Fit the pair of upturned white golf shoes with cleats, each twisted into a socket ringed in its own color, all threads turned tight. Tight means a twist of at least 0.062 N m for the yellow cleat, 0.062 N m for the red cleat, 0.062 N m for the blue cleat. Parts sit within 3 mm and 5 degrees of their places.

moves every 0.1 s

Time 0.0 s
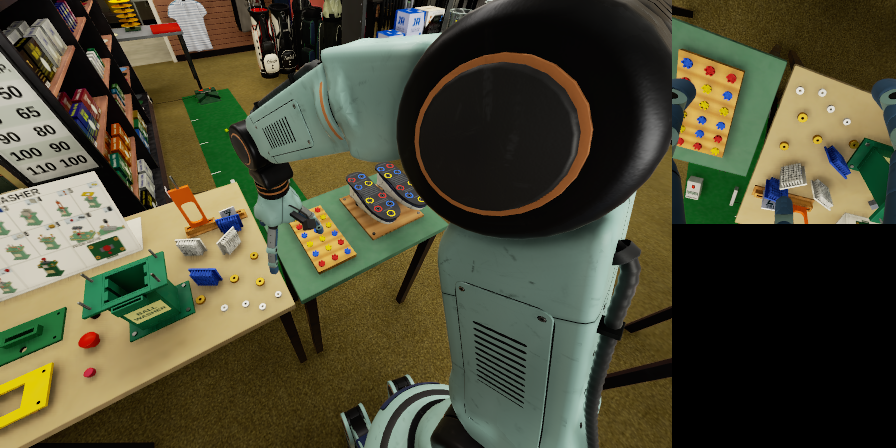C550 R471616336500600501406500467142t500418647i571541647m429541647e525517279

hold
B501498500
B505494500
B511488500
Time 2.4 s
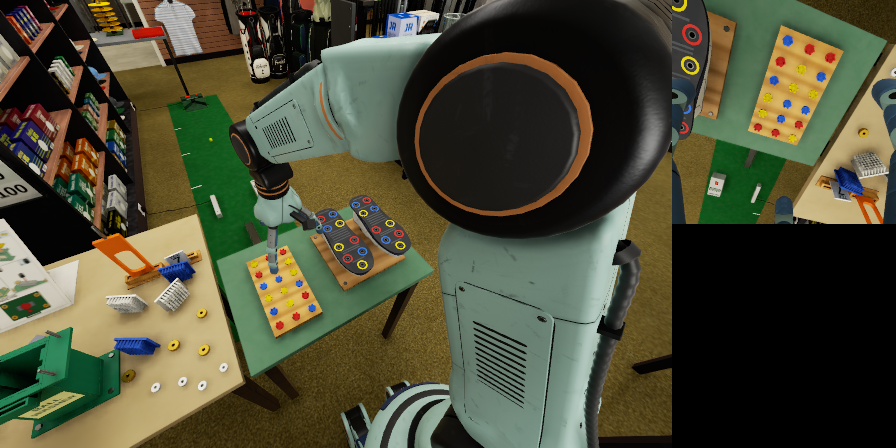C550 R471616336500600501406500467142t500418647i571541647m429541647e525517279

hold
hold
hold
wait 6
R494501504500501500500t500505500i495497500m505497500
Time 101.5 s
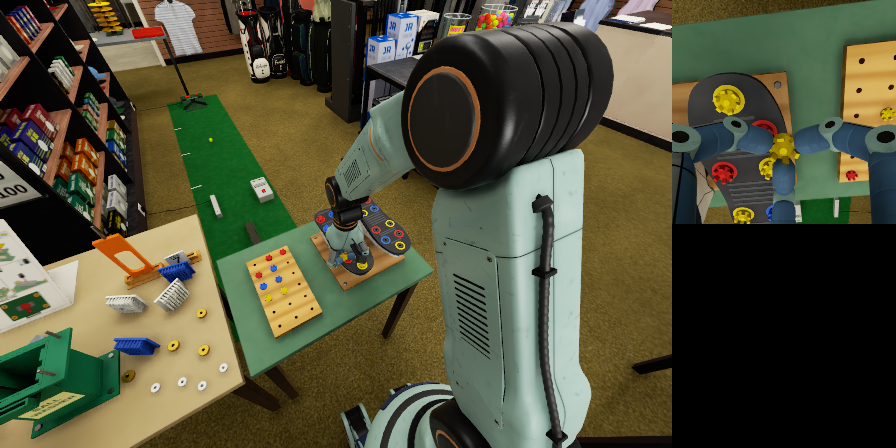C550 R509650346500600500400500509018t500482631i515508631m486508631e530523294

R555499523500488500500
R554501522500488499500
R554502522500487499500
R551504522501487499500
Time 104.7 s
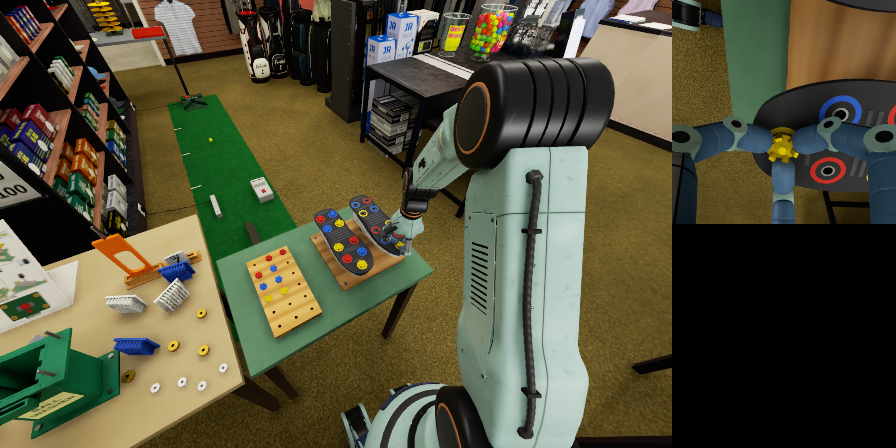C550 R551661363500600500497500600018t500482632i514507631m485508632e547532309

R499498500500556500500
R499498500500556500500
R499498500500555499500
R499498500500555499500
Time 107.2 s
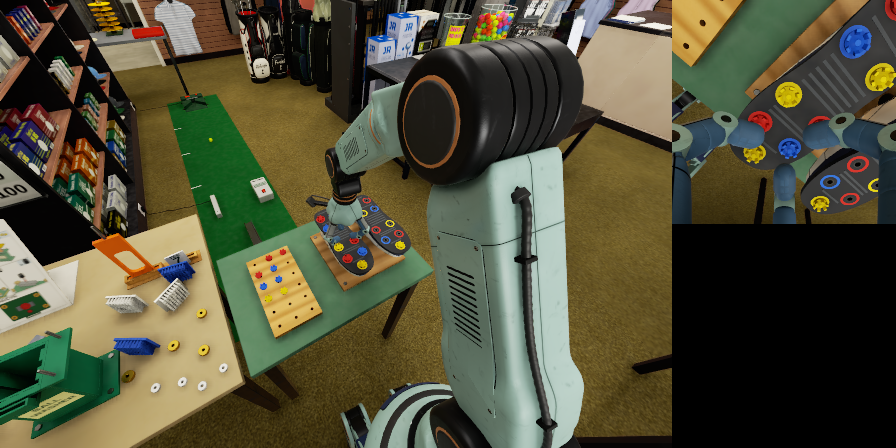C550 R503644359500600500566500575033t500475633i521512632m479513633e528526298

R440500494500470501500
R440504495500469501500
R440506495500470501500
R440509494500470501500
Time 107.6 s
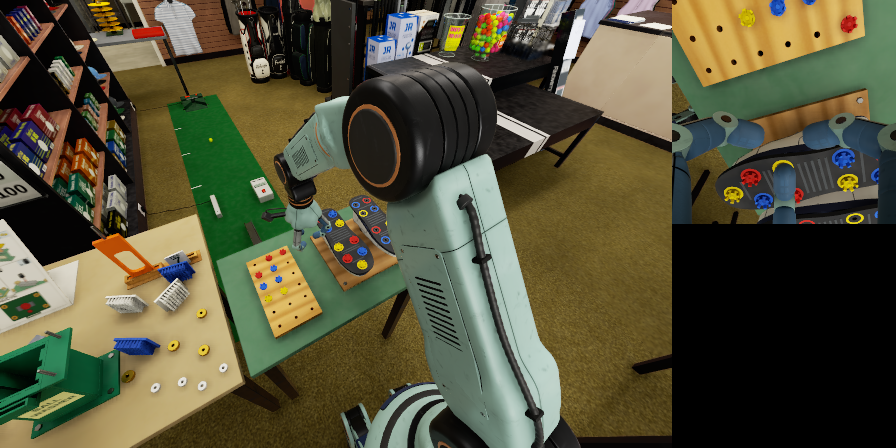C550 R479644357500600500530500595033t500475633i521512632m479513633e516532299

R442511494500470501500
R443516495500469501500
R446522495500470501500
R450530495500471501500
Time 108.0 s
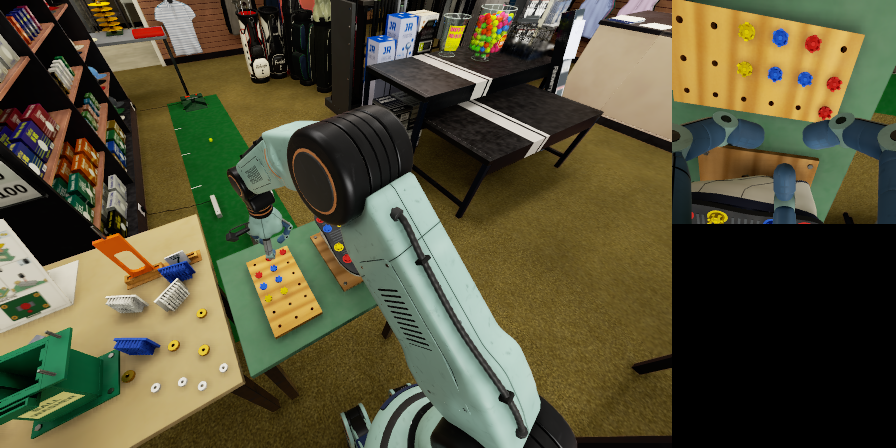C550 R451651354500600500479500598033t500475633i521512632m479513633e502543302

R456538496500470501500
R467545497500469501500
R479547498500470501500
R490542499500470501500
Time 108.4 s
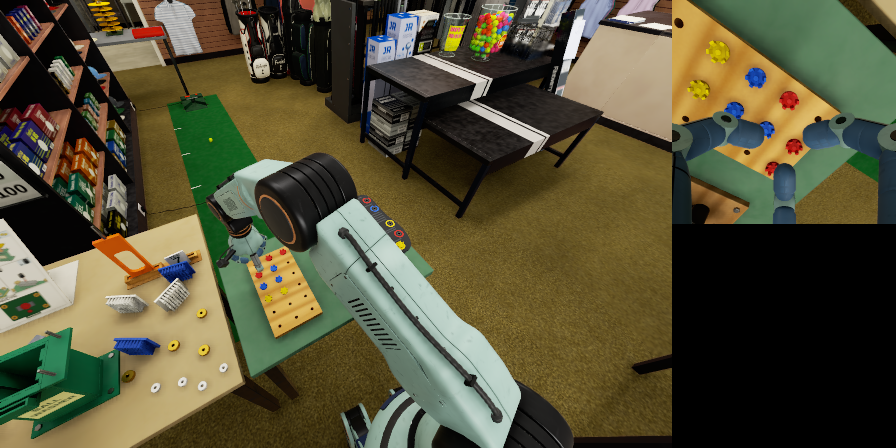C550 R436670353501600499438501578033t500475633i521512632m479513633e490560306

R496533500500471501500
R499524500500473501500
R500515501501477501500
R501506500501486501500
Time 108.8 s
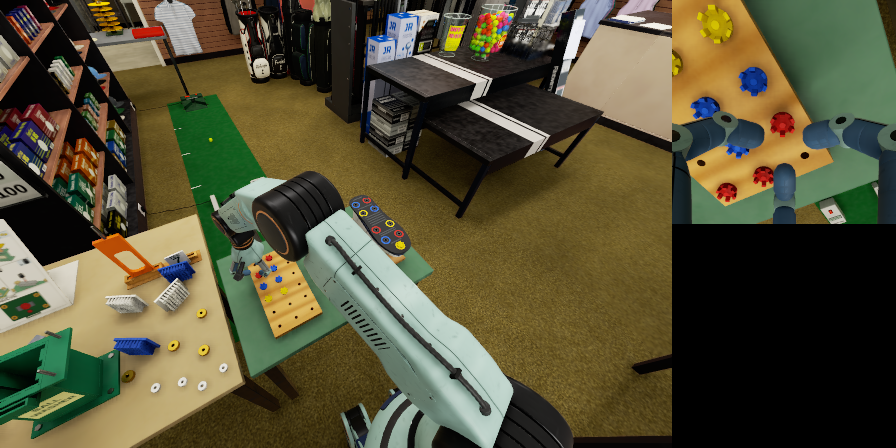C550 R435681353500600500412500548033t500475633i521512632m479513633e487567307

R500502500
R500500500500500500500
hold
R500501500
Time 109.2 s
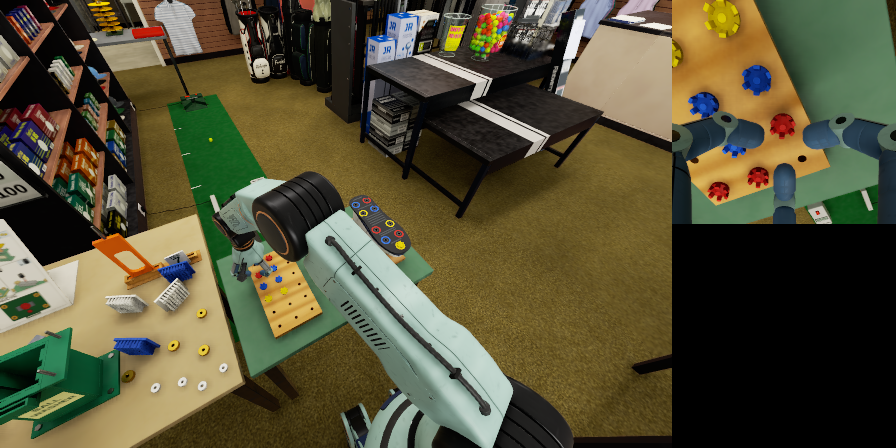C550 R435681353500600500410500544033t500475633i521512632m479513633e487567307

R500508500
R500515501
R500517501
R500513500
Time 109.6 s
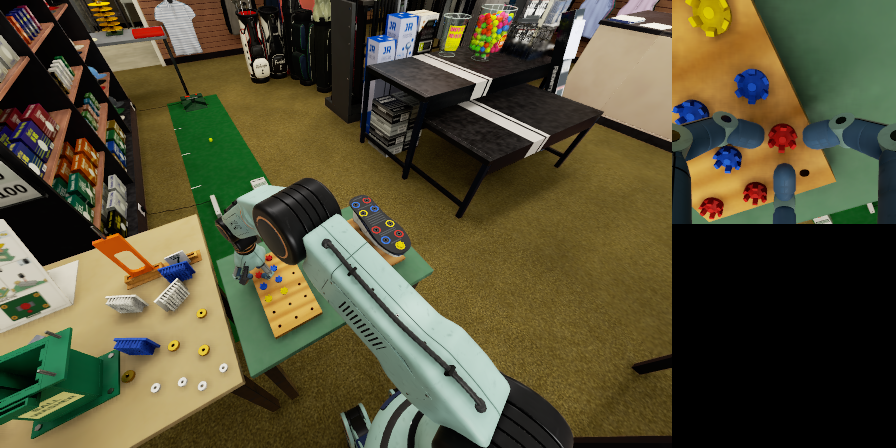C550 R435687353500600500410500544033t500475633i521512632m479513633e486571308

R500509500
R500506500
R500503500
hold
Rm499500500
hold
Rt500505500i496498500m504497500
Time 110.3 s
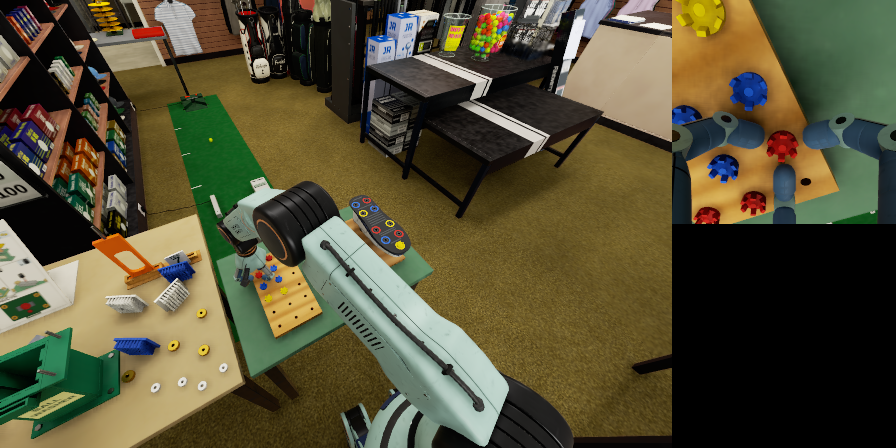C550 R435689353500600500410500544033t500475633i521512632m479513632e486572309

hold
hold
Rt500503500i496498500m504498500
Rt500503500i496498500m504498500
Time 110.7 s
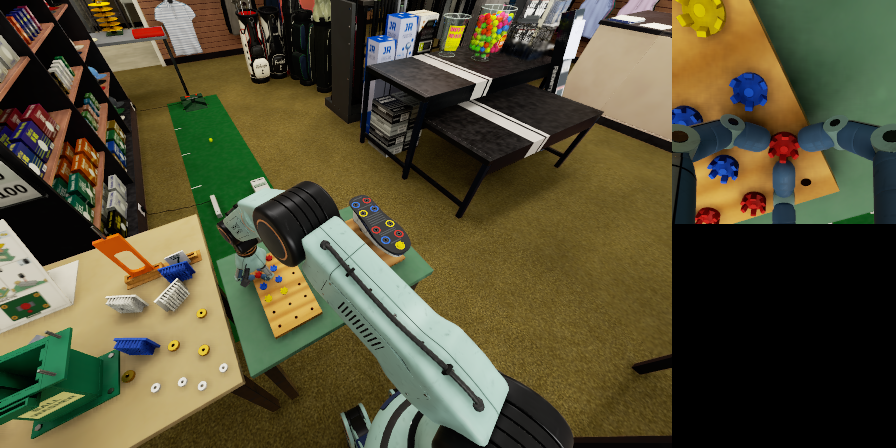C550 R435689353500600500410500544024t500480632i517510632m483510632e486572309

Rt500503500
Rt500498500i501500500m501499500
Rt500501499i496498498m503498498
Rt500505497i492495495m507496495
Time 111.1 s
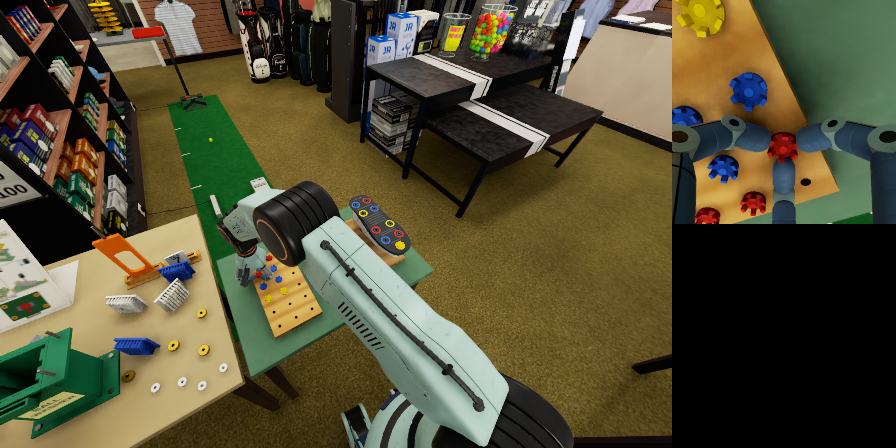C550 R435689353500600500410500544021t500480632i516509632m485509632e486572309

Rt500508495i489494493m510494493
Rt500507496m509495494
R500497500i491495494
R500492500
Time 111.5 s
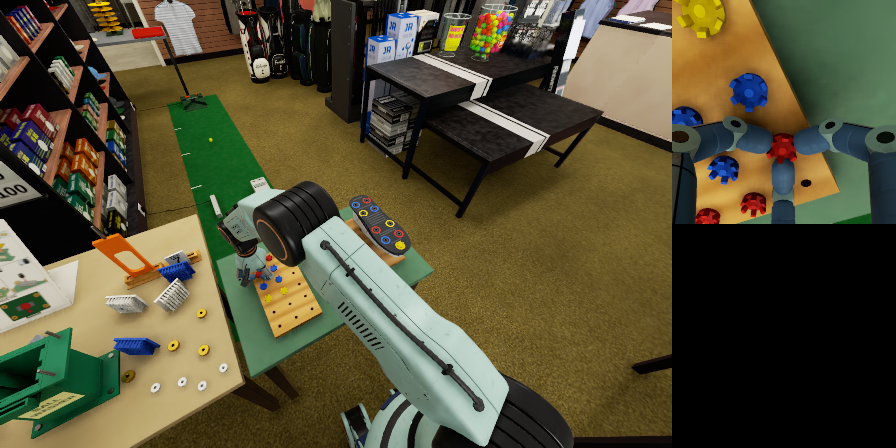C550 R435689353500600500410500544018t500482631i514509631m485508631e486572309

R500483500500499500500
R502474501500498500500i492494495
R507465502500497500500
R513458503500497500500
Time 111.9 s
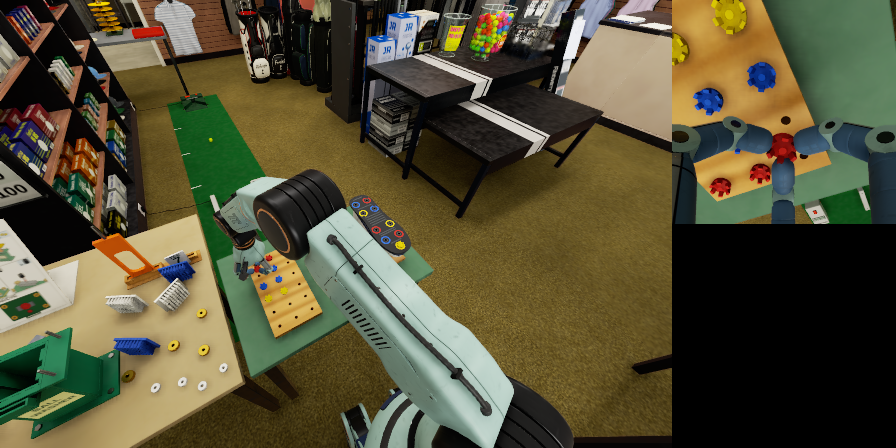C550 R436678353500600500409499542018t500482631i514509631m485508631e488564307

R524456505499497500500
R535459507499497499500
R544467509500497499500
R549474510500497500500
